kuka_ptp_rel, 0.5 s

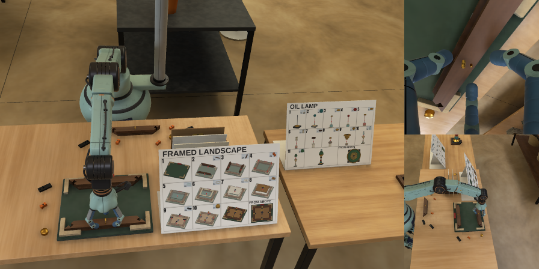R joints 3 53 51 0 66 -3, 659 -41 53, 3 -1 -100, 100 -1 3, 53, tips 0 -35 147, 29 17 146, -29 17 146. Torso joints 266. Base. Camera 1522 48 1221, -72 18 -67, 17 98 8

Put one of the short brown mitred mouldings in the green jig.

PTP_REL {A1 -5.44, A2 -20.01, A3 28.80, A4 -0.02, A5 -9.09, A6 5.39}
GRIP(52.9)
